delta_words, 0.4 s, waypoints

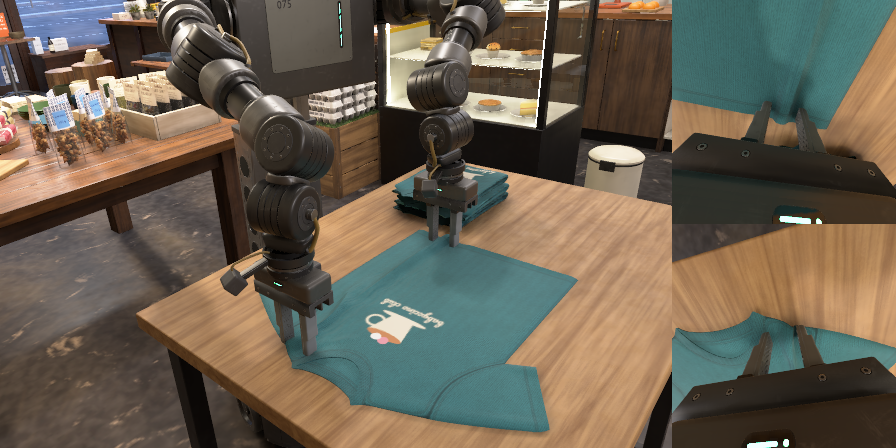R -85 495 640, 0 100 -1, -75 0 66, 35. L 178 494 934, 0 100 0, -74 0 67, 35. Camera 509, -3 44 90, 100 6 0

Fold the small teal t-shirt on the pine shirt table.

R down 2 tipaway 0 close 5 L right 1 down 3 tipaway 0 close 5
